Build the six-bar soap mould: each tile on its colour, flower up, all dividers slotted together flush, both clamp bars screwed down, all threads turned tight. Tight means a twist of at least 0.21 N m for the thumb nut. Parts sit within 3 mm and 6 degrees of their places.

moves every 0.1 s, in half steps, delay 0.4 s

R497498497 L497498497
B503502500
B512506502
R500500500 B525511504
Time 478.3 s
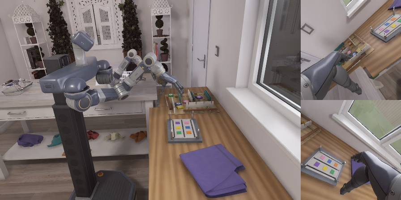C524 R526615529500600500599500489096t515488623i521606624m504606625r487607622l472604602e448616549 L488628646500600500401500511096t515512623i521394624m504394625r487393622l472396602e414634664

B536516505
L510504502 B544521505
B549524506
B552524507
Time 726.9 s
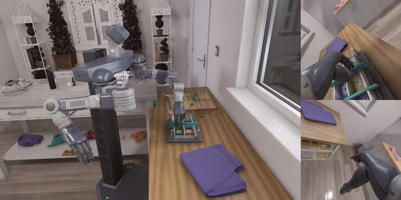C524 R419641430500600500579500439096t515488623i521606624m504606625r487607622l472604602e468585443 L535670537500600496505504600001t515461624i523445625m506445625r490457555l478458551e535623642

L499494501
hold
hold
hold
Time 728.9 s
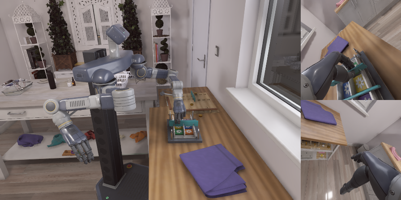C524 R419641430500600500579500439096t515488623i521606624m504606625r487607622l472604602e468585443 L535669536502600498502502600001t514461624i524446625m506445625r490457555l478458551e536621641

L500510503
L499510501
L499510501
L499510501
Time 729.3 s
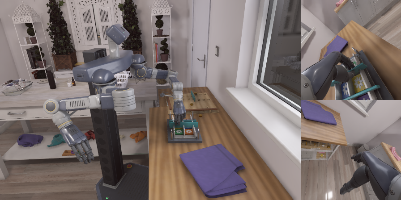C524 R419641430500600500579500439096t515488623i521606624m504606625r487607622l472604602e468585443 L535671536501600498502502600001t514461624i524446625m506445625r490457555l478458551e536622641

L499510501
L499510501
L499510501
L499508501e500498500
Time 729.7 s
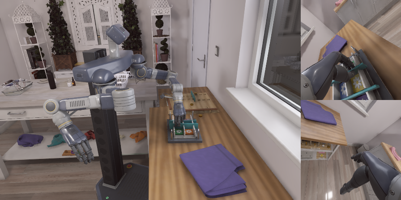C524 R419641430500600500579500439096t515488623i521606624m504606625r487607622l472604602e468585443 L535673536501600498502502600001t514461624i524446625m506445625r490457555l478458551e535624641

L500504503
L500504503
Lt503482493i498510496
L500500503
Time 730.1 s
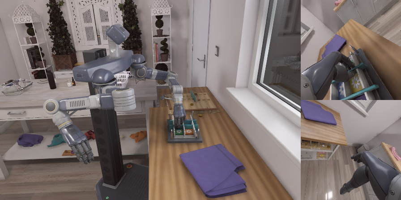C524 R419641430500600500579500439096t515488623i521606624m504606625r487607622l472604602e468585443 L535676536502600498502502600001t514461624i524446625m506445625r490457555l478458551e535625641

hold
L499500501
hold
hold
